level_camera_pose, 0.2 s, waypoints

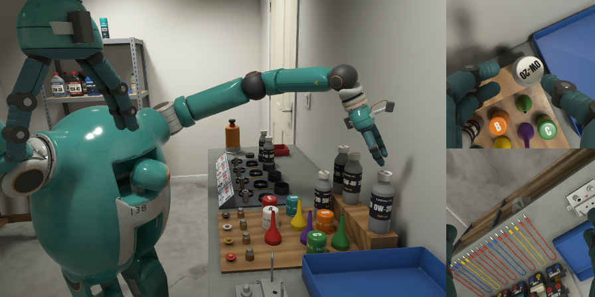R -180 80 358, 0 100 0, 50 0 86, 126, tips 0 -75 146, 12 74 147, -12 74 147. L 411 273 765, 42 89 -18, -42 1 -91, 41, tips 0 29 145, 12 -28 146, -12 -29 147. Base. Camera 572, -1 29 96, 100 4 0
R455520340500600500550500586126t500500500i500500500m500500500 L603568441542589482458501409041t500500500i500500500m500500500 B500500500

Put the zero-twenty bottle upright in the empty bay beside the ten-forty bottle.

L604571436542589481458501409041t500499500
